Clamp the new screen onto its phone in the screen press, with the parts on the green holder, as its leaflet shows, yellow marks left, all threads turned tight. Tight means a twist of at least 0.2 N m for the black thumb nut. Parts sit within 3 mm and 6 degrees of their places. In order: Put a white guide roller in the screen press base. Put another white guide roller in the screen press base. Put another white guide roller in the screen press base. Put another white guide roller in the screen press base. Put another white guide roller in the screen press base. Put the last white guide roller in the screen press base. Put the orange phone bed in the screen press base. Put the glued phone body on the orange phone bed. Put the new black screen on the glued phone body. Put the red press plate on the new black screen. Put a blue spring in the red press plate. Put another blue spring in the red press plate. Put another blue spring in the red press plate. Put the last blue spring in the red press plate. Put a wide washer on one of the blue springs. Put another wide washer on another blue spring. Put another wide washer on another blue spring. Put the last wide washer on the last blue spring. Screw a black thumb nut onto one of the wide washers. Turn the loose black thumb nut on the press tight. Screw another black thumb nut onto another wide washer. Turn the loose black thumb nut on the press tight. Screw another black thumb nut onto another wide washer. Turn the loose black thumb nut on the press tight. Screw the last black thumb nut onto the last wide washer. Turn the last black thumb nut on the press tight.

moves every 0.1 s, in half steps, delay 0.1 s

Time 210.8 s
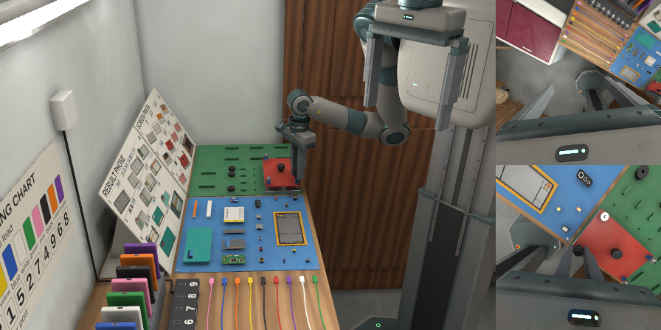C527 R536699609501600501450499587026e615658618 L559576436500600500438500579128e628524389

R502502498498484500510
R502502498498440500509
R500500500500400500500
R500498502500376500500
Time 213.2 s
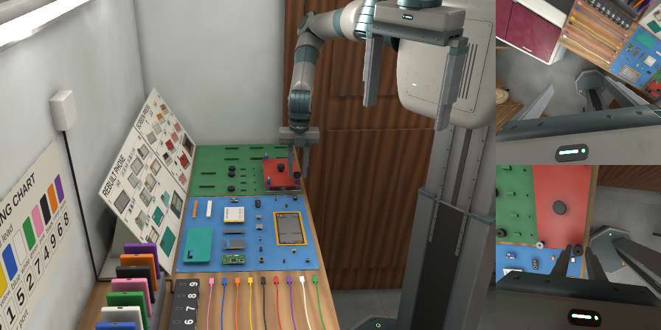C527 R536699608500600500599500517035e555589679 L559576436500600500438500579128e629524389

R502498500500366500500e496500499
R502498500500366500500e496500499
R502498500500366500500e498502500
R502498500500368500500e498502500
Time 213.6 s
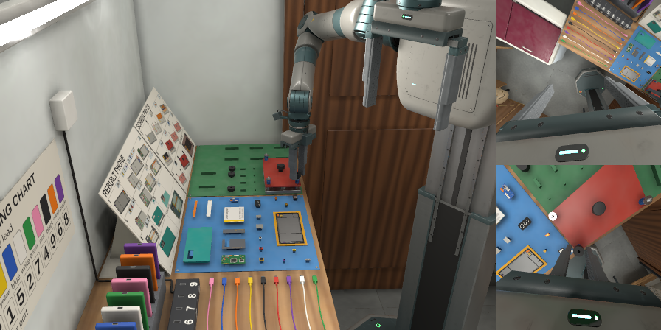C527 R536699608500600500562500578035e555589679 L559576436500600500438500579128e629524389

R504498499500384500500e496500499
R502498500500426500500
R502498500500484500487
R502498500500552500500
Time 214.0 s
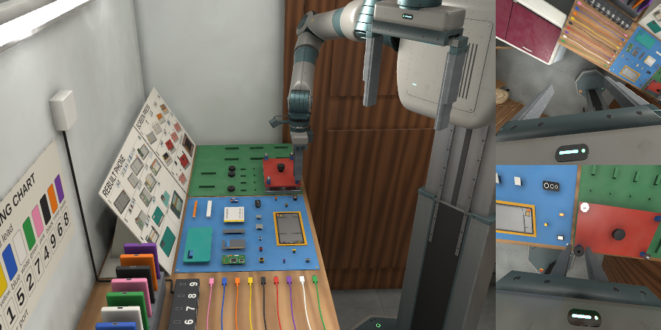C527 R536699608501600500496500600035e554588679 L559576436500600500438500579128e629524389

R503498497500602500500
R504498499500626500500e630598495
R503498497498634502496
R503498497498636502500
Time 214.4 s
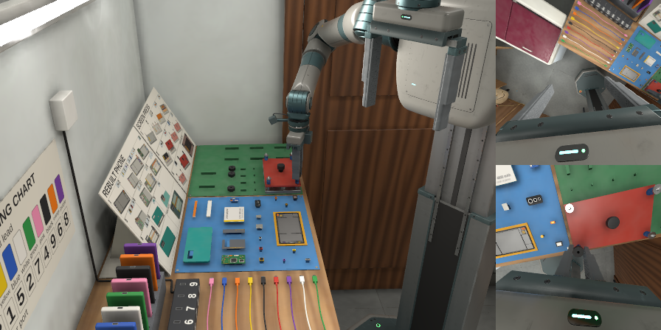C527 R536699609501600501542499591025e568598679 L559576436500600500438500579128e629524389

R503498497498636502500
R503498497498636500500
R503498495498634500500
R503498495498634500500e596604417
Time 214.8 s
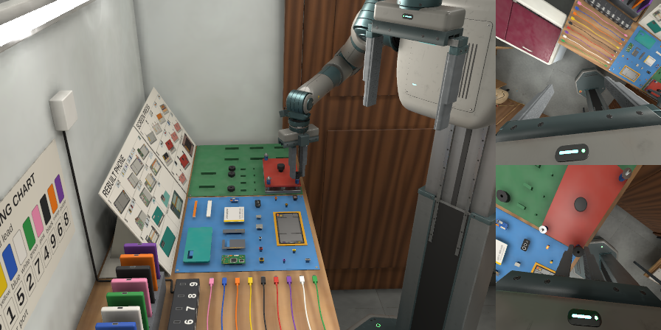C527 R536699609500600500595500530025e590617672 L559576436500600500438500579128e629524389

R501498496498636502500
R501498496500636502500
R501498496500636502500e568598386
R501498496498634502500
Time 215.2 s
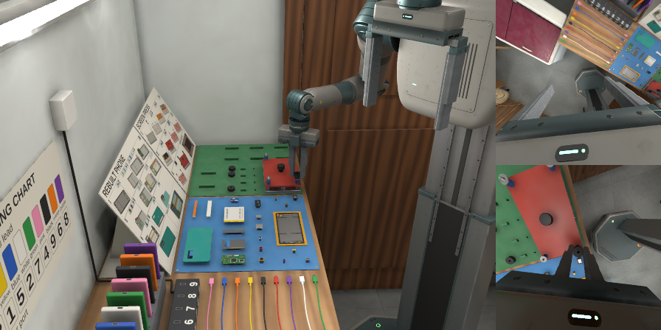C527 R536699609500600500586500449025e606635657 L559576436500600500438500579128e628524389

R501498496498634502500
R502498498498632502500e528554414
R502498498500632502500e511532450
R500500498500630500500e502512483
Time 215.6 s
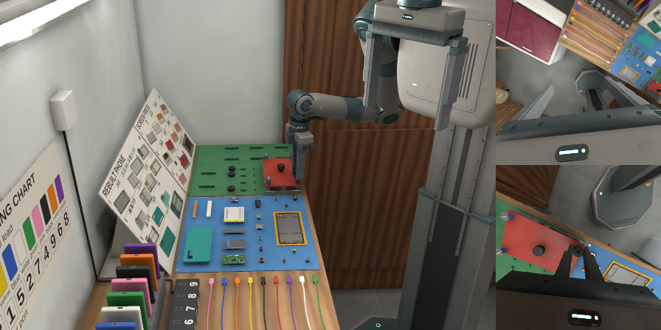C527 R536699609500600500521500402025e614649637 L559576436500600500438500579128e628524389

R500500498500628500500e499508488
R500500498500628502500e498500500
R500500498500628502500e500502498
R500500500500630500500e498500502
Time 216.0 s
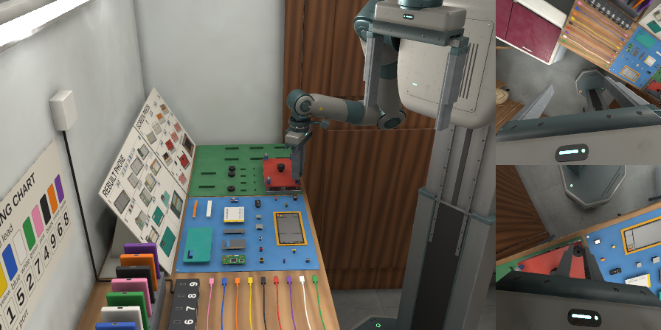C527 R536699608500600500445501417025e614650634 L559576436500600500438500579128e628524389

R502500500498630500500e498500502
R502500500500628500500e498502500
R502500500500628500500e497498505
R502500500500628500500e501508485
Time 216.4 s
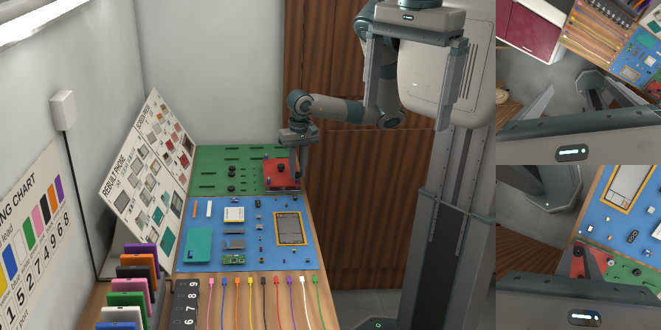C527 R536699608500600501400500491025e614651634 L559576436500600500438500579128e629524389

R502500500500628500500
R502500500500628500500
R502500500500630500500e507558377
R504500499500600500500
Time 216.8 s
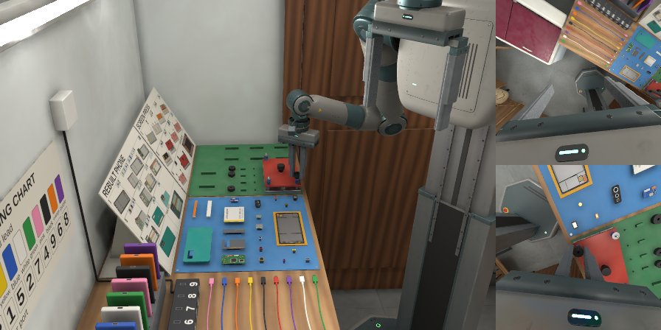C527 R536699608500600500418500557025e615655625 L559576436500600500438500579128e628524389

R504500499500556500500
hold
hold
hold
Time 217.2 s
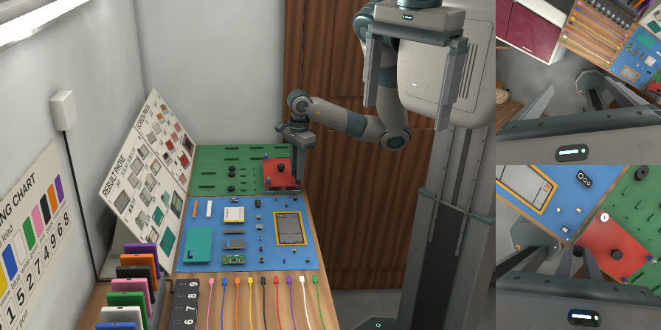C527 R536699608500600501451500587025e615660613 L559576436500600500438500579128e628524389

R502498500500454500510e500464588
R504498499500410500500
R505498503500378500500e483420662
R503500503498368498500
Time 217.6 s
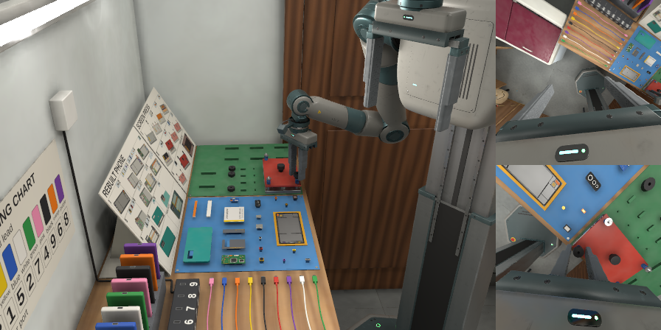C527 R536699608500600501433499574035e615656625 L559576435500600500438500579128e629524389

R500500502498364498500
R502500500498364498500
R502498500498366500500e441404618
R504498499498370500500e439408602
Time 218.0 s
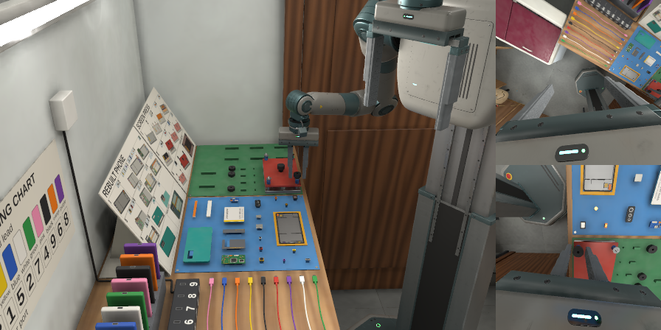C527 R536699608500600501400500501035e609641649 L559576436500600500438500579128e629524389

R502496502498370500500e436412586
R502498500498368500500
R502498502498366500500
R502498500498366498500
